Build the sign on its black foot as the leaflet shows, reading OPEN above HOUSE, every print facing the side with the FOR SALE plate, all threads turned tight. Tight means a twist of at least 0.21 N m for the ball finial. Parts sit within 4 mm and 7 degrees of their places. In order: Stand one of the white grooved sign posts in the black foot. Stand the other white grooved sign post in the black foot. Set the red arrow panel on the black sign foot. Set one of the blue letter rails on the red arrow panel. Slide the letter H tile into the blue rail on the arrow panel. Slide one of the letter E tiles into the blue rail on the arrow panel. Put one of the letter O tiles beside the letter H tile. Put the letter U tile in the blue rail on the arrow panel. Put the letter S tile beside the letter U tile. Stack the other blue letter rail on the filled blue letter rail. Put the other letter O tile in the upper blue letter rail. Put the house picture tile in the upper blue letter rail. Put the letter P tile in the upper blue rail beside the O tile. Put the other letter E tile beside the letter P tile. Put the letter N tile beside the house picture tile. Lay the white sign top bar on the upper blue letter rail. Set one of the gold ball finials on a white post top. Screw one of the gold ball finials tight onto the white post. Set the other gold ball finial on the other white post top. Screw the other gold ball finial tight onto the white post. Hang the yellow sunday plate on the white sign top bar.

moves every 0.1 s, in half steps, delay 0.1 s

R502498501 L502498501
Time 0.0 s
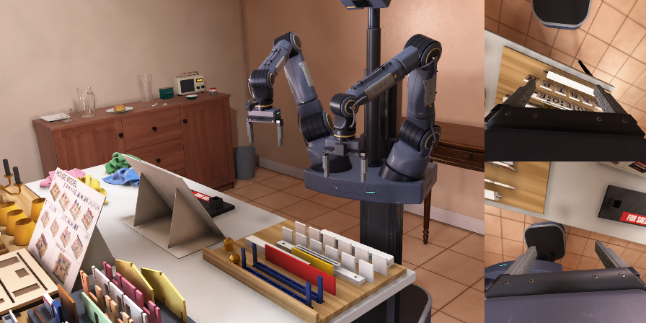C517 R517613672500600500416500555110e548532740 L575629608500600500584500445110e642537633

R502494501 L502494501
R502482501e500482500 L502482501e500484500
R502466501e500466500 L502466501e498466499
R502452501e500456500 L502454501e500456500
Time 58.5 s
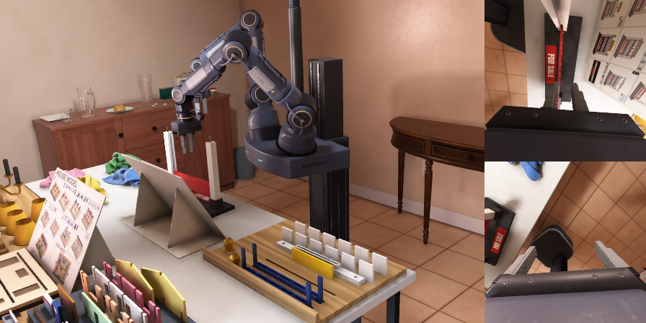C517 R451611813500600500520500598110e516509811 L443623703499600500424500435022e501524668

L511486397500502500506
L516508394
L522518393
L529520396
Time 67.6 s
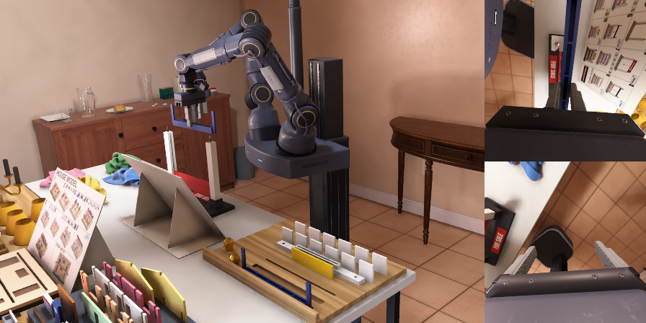C517 R451611813500600500520500598110e516509811 L448596702500600500424500435017e510521657

L468492573
L477518552
L488532532
L497530511
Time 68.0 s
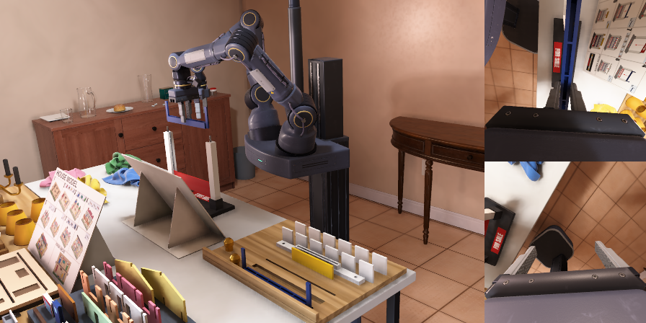C517 R451611813500600500520500598110e516509811 L442598715500600499425500434017e501525665

L503520501
hold
hold
hold
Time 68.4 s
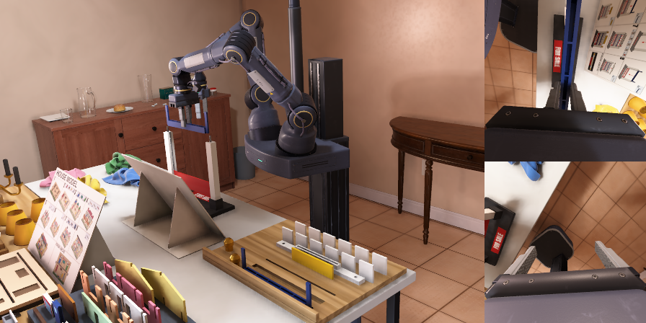C517 R451611813500600500520500598110e516509811 L442601715500600499425500434017e500525665

L503500498
L503502498
L502506496
L503508498
L503510498
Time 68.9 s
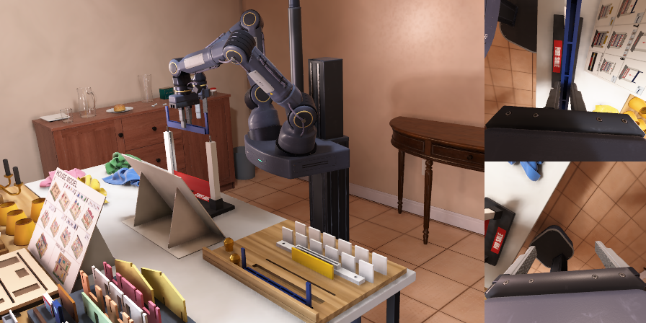C517 R451611813500600500520500598110e516509811 L442602715500600500425500434017e500526665

L503508498
L503508498e500498504
L503510498e501498506
L502510499e498500504
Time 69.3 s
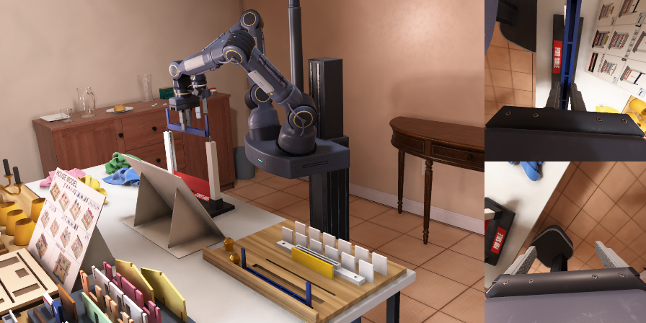C517 R451611813500600500520500598110e516509811 L443605715500600499425500434017e500526665

L503508501e497502502
L503508501e497500502
L503510498e498502504
L503510498e498502501
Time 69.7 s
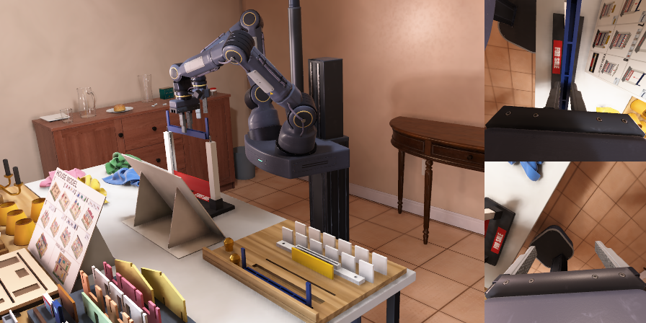C517 R451611813500600500520500598110e516509811 L442607715500600499425500434017e499526666

L503508498e497502502
L502508499e497500502
L503510501e498502504
L503508501e498502504
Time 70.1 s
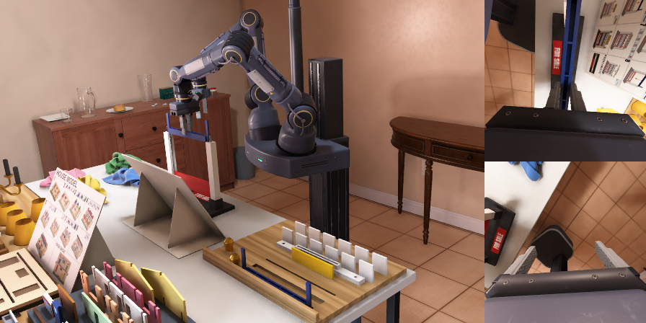C517 R451611813500600500520500598110e516509811 L442610715500600499425500434017e498526666

L503506498
L503506498
L503506498
L502502499
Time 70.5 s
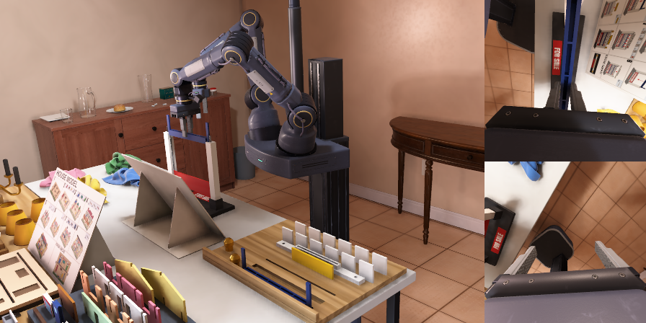C517 R451611813500600500520500598110e516509811 L443611715500600499425500434017e498526666

hold
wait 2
L503508498
L503522498e494502506
L502542499e489506513
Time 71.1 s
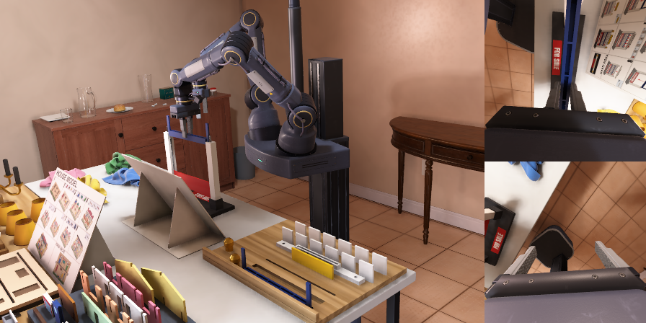C517 R451611813500600500520500598110e516509811 L443613715500600499425500434017e497527667

L503558501e484510516
L503570501e479516519
L502574499e475518521
L503576498e474520524
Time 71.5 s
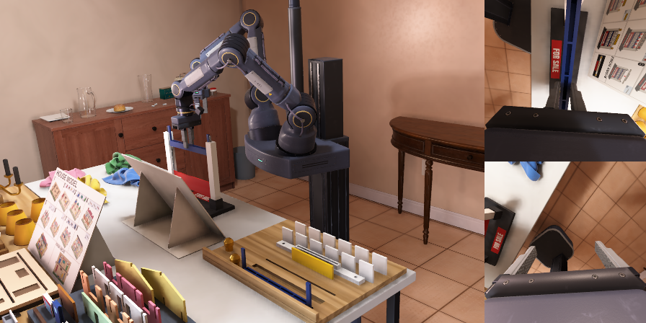C517 R451611813500600500520500598110e516509811 L442627715500600499425500434017e493530671

L503578498e473522525
L503572501e473524525
L502564499e475524521
L503548498500502500500e482520517
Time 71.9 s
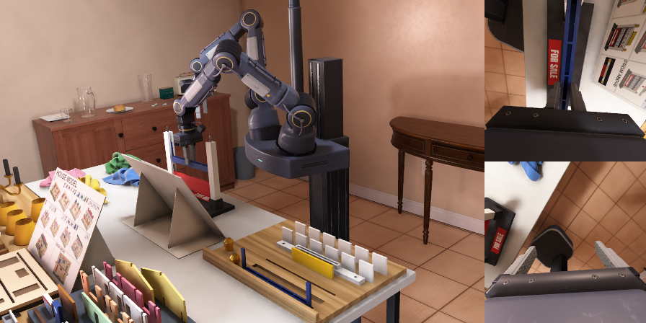C517 R451611813500600500520500598110e516509811 L443643715500600499425500434017e487535676

L504532500e488514511
L503520501e491510508
L502514499e493508504
Le497504502
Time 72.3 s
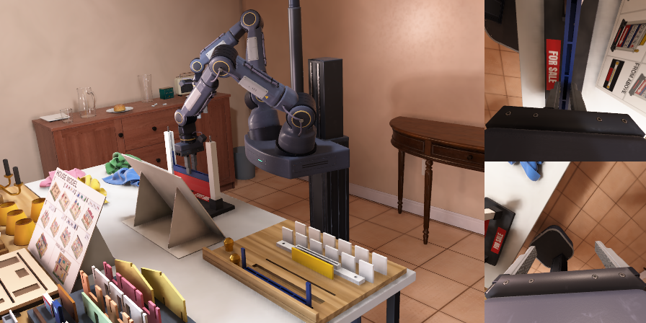C517 R451611813500600500520500598110e516509811 L443650715500600499424500435017e485538678

L503500498
hold
hold
L503502498500500500511
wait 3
